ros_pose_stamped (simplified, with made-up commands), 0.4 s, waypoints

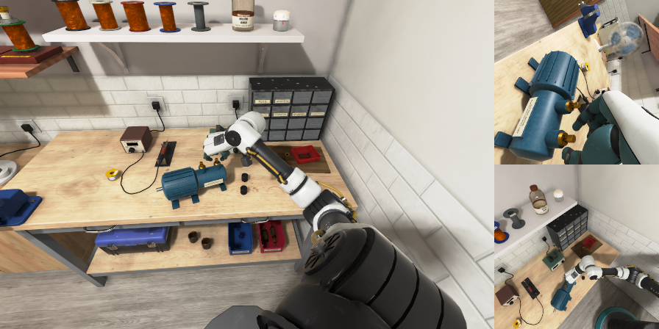R 533 -398 962, 36 -23 -90, 61 79 4, 15, tips 15 25 124, 15 67 125, 6 42 67, -10 41 60, -21 39 54. Base. Head -46 42. Camera 64 -65 1465, 50 -53 -68, -72 -70 2
pose: {position: {x: 0.5334, y: -0.3978, z: 0.9622}, orientation: {x: 0.319, y: 0.921, z: -0.052, w: 0.216}}
gripper: {position: 0.0145}
thumb: {thumb_x: 0.0153, thumb_y: 0.0250, thumb_z: 0.1243}
index: {index_x: 0.0150, index_y: 0.0666, index_z: 0.1250}
middle: {middle_x: 0.0064, middle_y: 0.0424, middle_z: 0.0668}
ring: {ring_x: -0.0100, ring_y: 0.0407, ring_z: 0.0604}
little: {little_x: -0.0213, little_y: 0.0391, little_z: 0.0539}
base: {forward: 0.0000, left: 0.0000, turn_left: 0.000}
head: {pan: -0.799, tilt: 0.728}

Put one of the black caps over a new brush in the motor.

pose: {position: {x: 0.5333, y: -0.3977, z: 0.9918}, orientation: {x: 0.319, y: 0.921, z: -0.052, w: 0.216}}
gripper: {position: 0.0130}
thumb: {thumb_x: 0.0153, thumb_y: 0.0270, thumb_z: 0.1243}
index: {index_x: 0.0149, index_y: 0.0671, index_z: 0.1250}
middle: {middle_x: 0.0065, middle_y: 0.0428, middle_z: 0.0721}
ring: {ring_x: -0.0100, ring_y: 0.0405, ring_z: 0.0646}
little: {little_x: -0.0212, little_y: 0.0388, little_z: 0.0595}
